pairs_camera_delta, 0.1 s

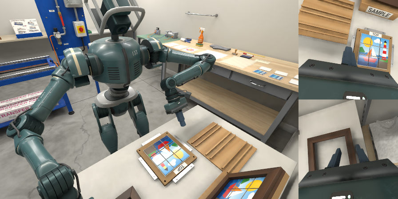R -144 394 362, 38 92 6, -79 35 -50, 46. L 166 119 719, 36 93 6, -80 34 -50, 0. Base. Camera 603, 1 -82 -57

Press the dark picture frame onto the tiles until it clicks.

R: rotation rx=+0.0 ry=+0.1 rz=-0.1 | L: position x=+0 y=+0 z=+0 rotation rx=-0.1 ry=-0.1 rz=-0.1 | base forward=+0 left=+0 turn_left=+0.0
